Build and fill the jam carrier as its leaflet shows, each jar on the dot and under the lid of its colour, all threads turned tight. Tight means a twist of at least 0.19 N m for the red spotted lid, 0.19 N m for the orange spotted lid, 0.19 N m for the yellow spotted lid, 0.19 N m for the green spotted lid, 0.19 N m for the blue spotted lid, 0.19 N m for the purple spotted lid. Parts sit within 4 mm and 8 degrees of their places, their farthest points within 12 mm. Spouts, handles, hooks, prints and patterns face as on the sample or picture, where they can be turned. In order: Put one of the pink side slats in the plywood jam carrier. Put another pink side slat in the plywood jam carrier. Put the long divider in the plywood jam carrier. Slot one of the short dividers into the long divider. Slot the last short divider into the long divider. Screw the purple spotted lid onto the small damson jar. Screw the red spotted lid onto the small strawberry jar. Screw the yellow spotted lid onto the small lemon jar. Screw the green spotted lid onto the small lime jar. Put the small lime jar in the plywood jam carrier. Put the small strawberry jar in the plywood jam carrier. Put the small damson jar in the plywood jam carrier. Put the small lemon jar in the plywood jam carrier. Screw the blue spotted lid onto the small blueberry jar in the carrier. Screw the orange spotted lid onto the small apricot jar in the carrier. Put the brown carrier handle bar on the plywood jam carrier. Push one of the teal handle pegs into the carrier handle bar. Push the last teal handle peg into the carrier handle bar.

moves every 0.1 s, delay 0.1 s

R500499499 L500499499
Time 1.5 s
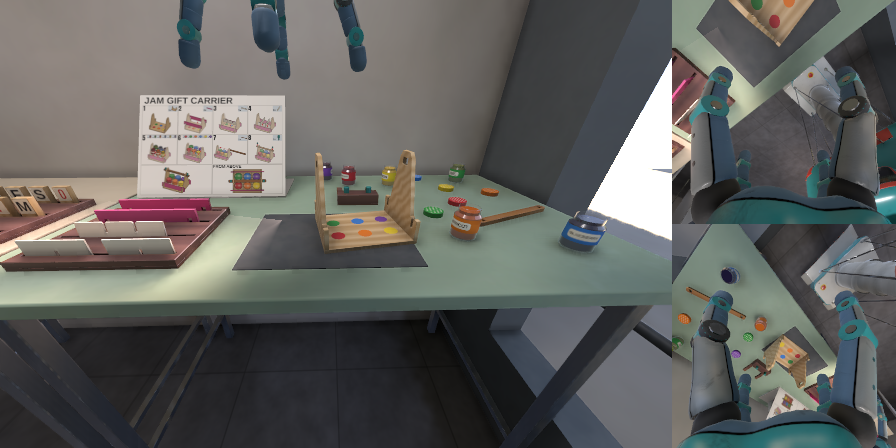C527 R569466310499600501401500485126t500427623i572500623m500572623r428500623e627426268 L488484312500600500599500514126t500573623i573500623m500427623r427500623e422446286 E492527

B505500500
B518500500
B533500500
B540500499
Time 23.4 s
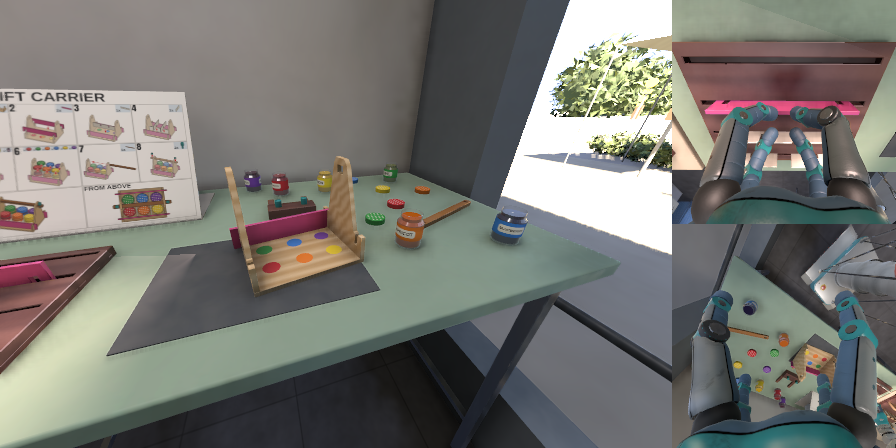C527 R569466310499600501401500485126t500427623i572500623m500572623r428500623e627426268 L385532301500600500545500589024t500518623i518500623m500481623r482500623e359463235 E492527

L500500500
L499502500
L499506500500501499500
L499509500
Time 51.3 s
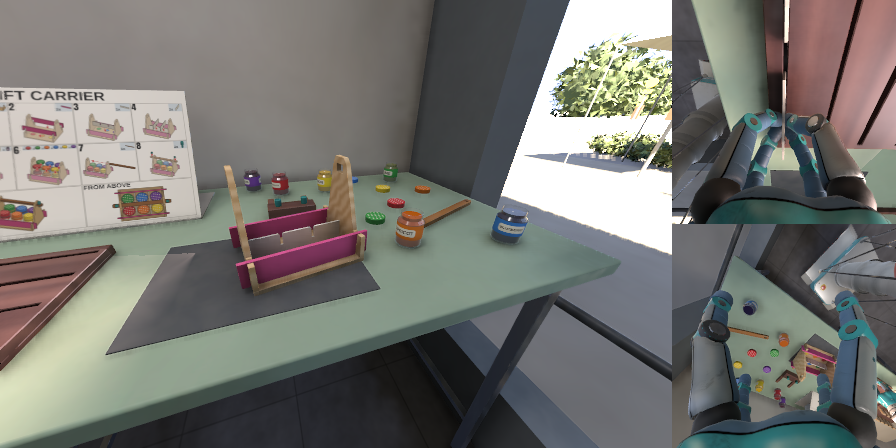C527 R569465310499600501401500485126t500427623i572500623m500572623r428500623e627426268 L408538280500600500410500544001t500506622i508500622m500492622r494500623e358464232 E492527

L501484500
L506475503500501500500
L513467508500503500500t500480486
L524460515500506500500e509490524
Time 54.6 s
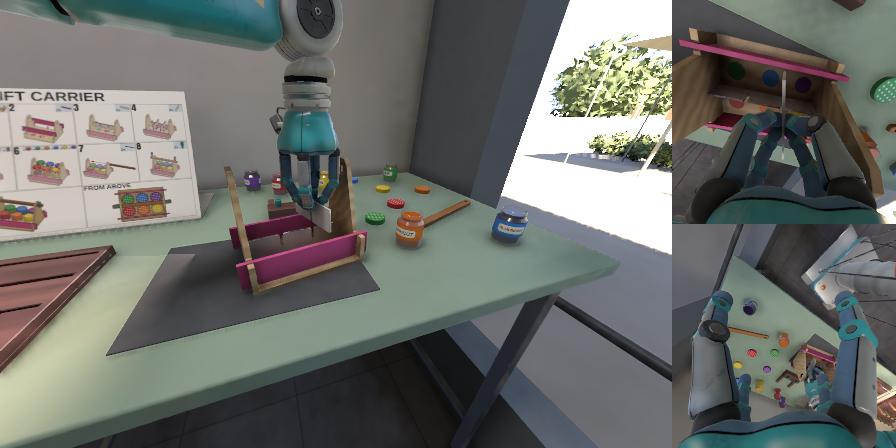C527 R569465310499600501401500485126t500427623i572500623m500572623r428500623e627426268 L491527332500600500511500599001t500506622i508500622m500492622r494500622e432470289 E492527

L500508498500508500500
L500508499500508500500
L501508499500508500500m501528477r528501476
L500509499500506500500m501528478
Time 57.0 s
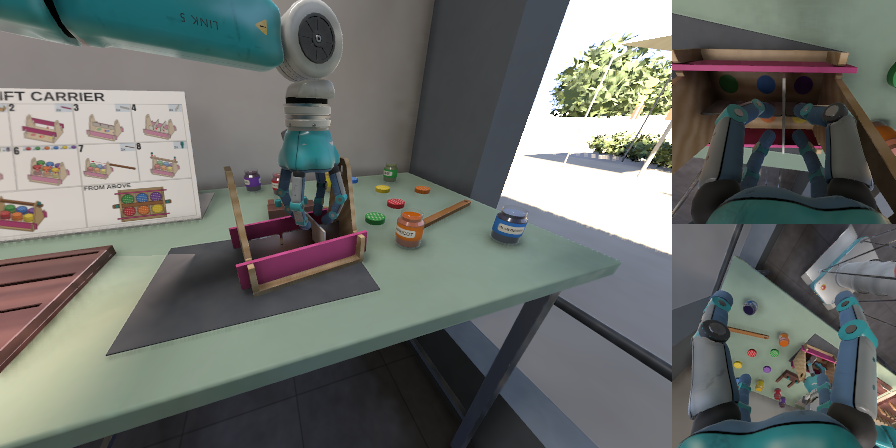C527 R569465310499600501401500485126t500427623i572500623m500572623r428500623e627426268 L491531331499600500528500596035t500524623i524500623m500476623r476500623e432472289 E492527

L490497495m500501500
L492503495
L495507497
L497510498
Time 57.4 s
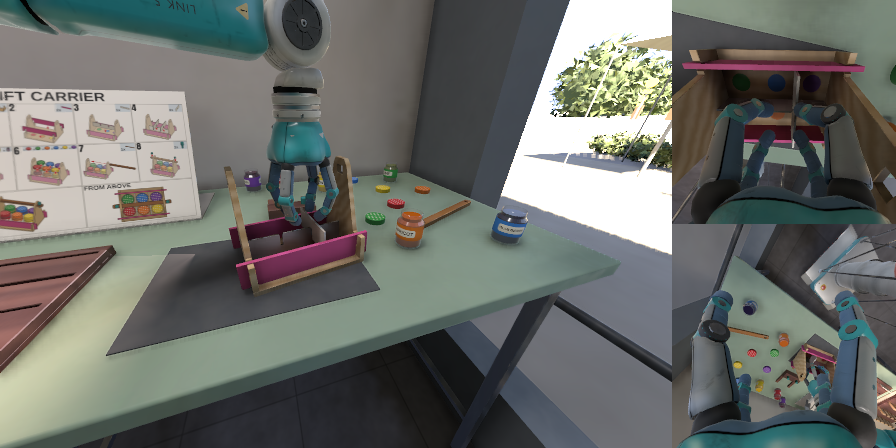C527 R569465310499600501401500485126t500427623i572500623m500572623r428500623e627426268 L488529330499600500528500596034t500524624i524500623m500476623r476500623e428471289 E492527

L498512498t500500499
L498512498
L499510497
L497511497t500501500
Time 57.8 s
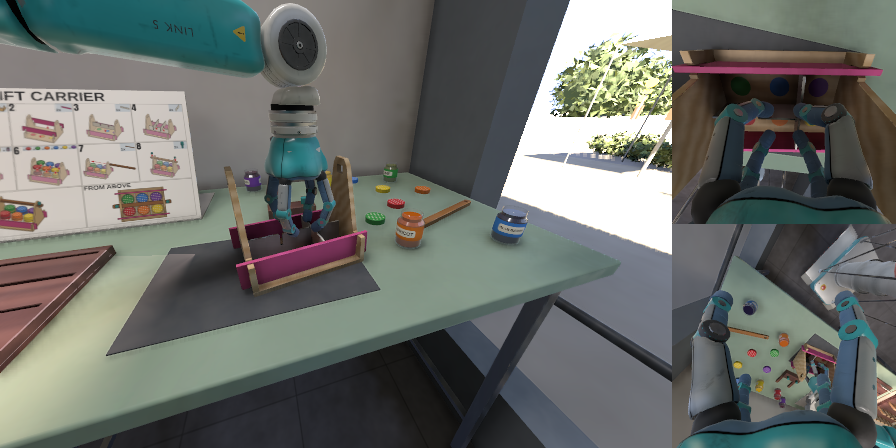C527 R569465310499600501401500485126t500427623i572500623m500572623r428500623e627426268 L487534329500600500528500596033t500523623i524500623m500476623r477500623e427474289 E492527

L497512497t500501501
L497512497
Lt500498500i494500498m500506498r503500500
Lt500493498i487500495m500513495r511500497
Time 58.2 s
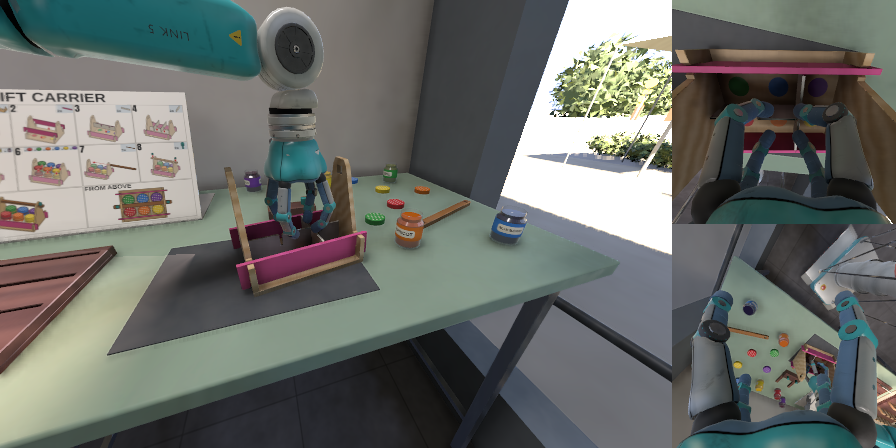C527 R569465310499600501401500485126t500427623i572500623m500572623r428500623e627426268 L487534329501600502528498596033t500523622i524500623m500476623r477500622e426474289 E492527

Lt500489495i482500491m500518491r517500493
Lt500490496i487500494m500513494r513500494
Lt500506504i511500505m500489505r491500504
Li517500507m500483507
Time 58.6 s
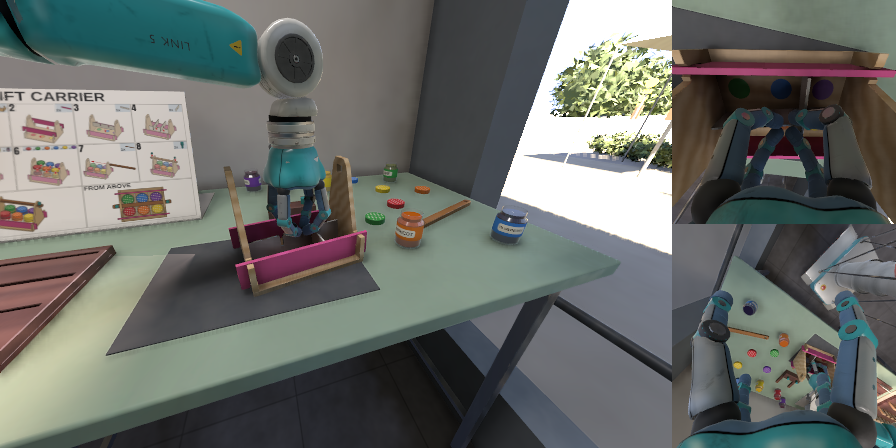C527 R569465310499600500401500485126t500427623i572500623m500572623r428500623e627426268 L486537328500600501528499596009t500514618i509500616m500491617r490500617e426476289 E492527

Li516500506m500482506r486500506
Li506500502m500493502r487500504
Li501500500m500499500r488500504
L501500499i499500500r487500504
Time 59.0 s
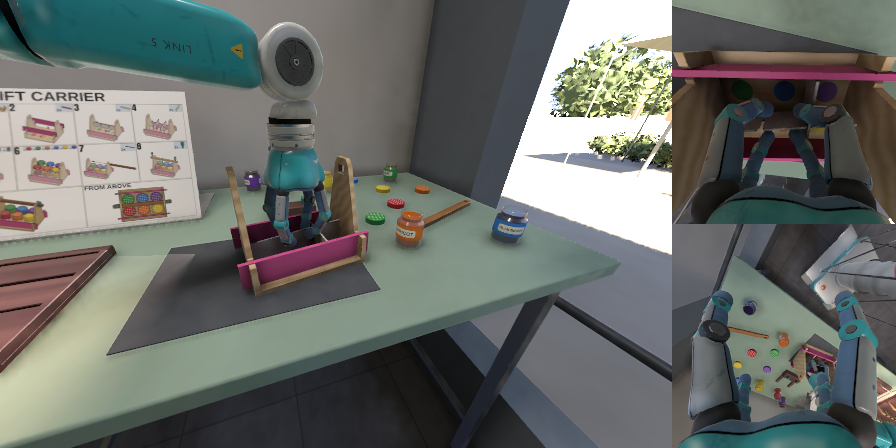C527 R569465310499600501401500485126t500427623i572500623m500572623r428500623e627426268 L486537329500600500528500596035t500523623i525500623m500474624r482500621e426476289 E492527

hold
Li499500500m500501500r490500503
Lr491500502
hold
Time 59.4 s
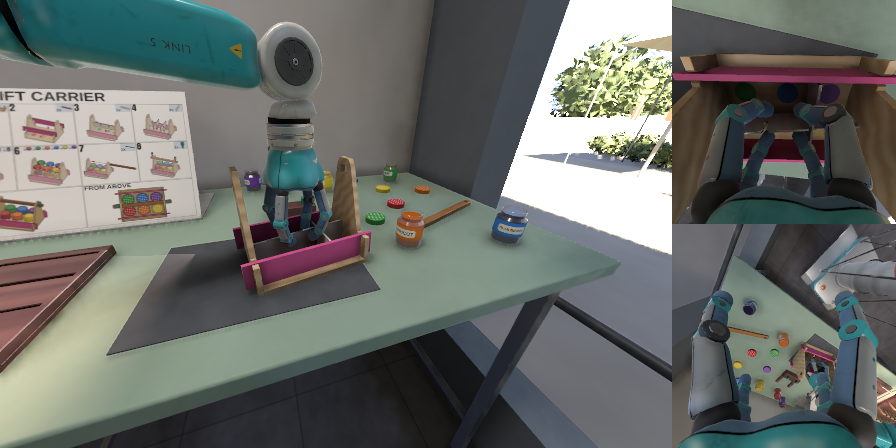C527 R569465310499600501401500485126t500427623i572500623m500572623r428500623e627426268 L486537329500600500528500596035t500524623i524500623m500475623r476500624e426476289 E492527

Lt500504500i504500500m500497500r488500501
L501500499
L500499498i503500500m500497500r490500500
L498498497
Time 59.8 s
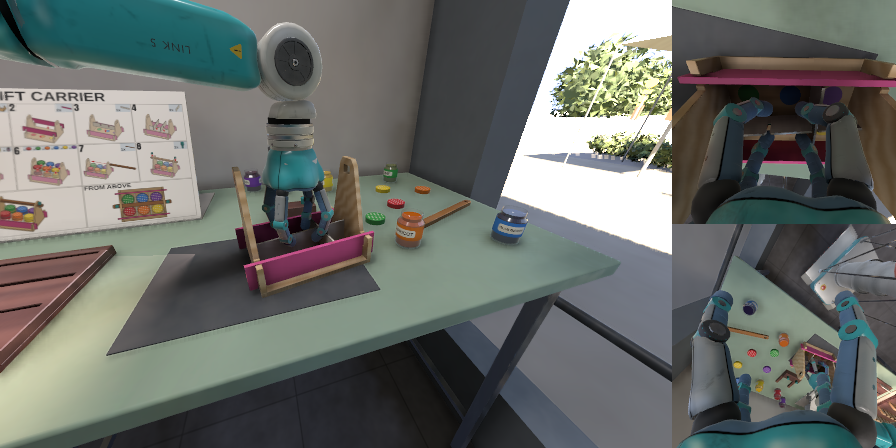C527 R569465310499600501401500485126t500427623i572500623m500572623r428500623e627426268 L486537329500600500528500596039t500527624i526500623m500474623r470500624e426476289 E492527

L497497498r497500500
L497496499r505500499
Lr508500499
L500497499
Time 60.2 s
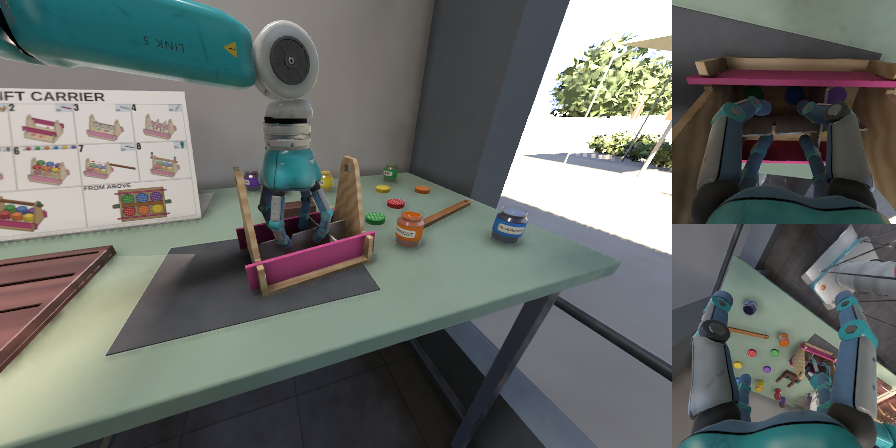C527 R569465310499600501401500485126t500427623i572500623m500572623r428500623e627426268 L485537328499600500528500596041t500528623i528500623m500473623r465500624e425475289 E492527

hold
hold
L500493499
L500485499
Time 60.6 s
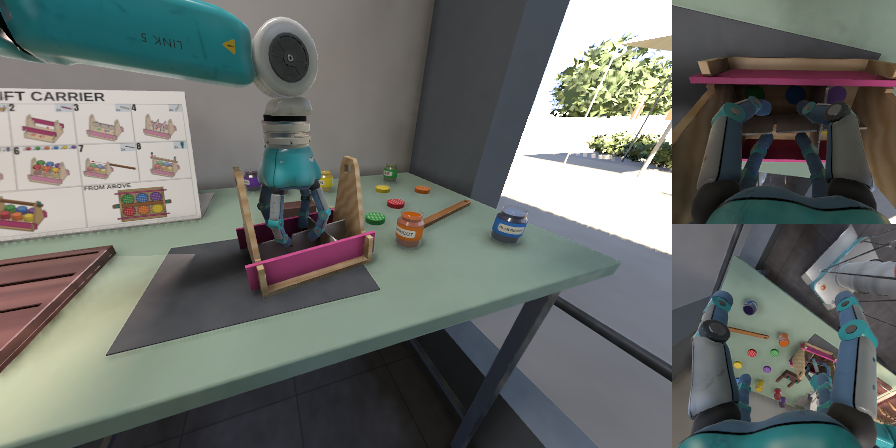C527 R569465310499600501401500485126t500427623i572500623m500572623r428500623e627426268 L485536328499600500528500596041t500528623i528500623m500472623r472500623e424475289 E492527

L499472499
L498460499500498500500t500495500i495500500m500505500r505500500
L494449499500496500500t500494500i489500500m500511500r511500500
L490445498500493500500t500494500i494500500m500506500r508500500
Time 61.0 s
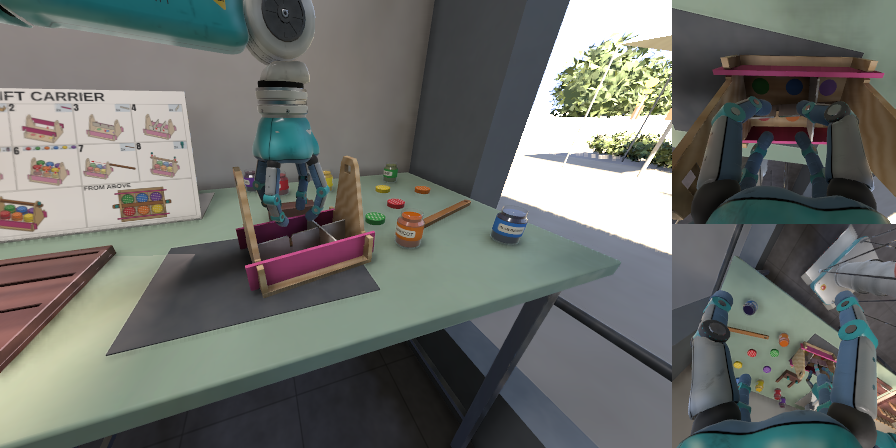C527 R569465310499600501401500485126t500427623i572500623m500572623r428500623e627426268 L484525328499600500527500596039t500526624i527500623m500473623r473500623e423469289 E492527

L482444496500490500500t500494500i494500500m500506500r506500500
L474446493500488500500t500496499i494500498m500506498r506500498
L464455490499485500500t500486493i479500489m500521489r520500489
L455464487499483500500t500494498i492500497m500508497r508500497
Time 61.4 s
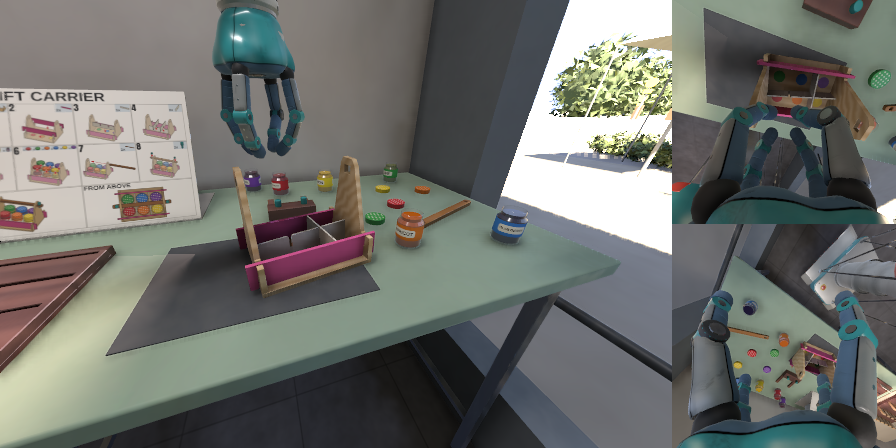C527 R569465310499600500401499485126t500427623i572500623m500572623r428500623e627426268 L477502326500600501514500599023t500519623i518500623m500482623r482500623e416456287 E492527

L449475483500482500500t500490495i487500493m500513493r514500493
L446486480500481500500t500506504i509500505m500491505r491500505
L445496478500481500500
L445503476499481501500
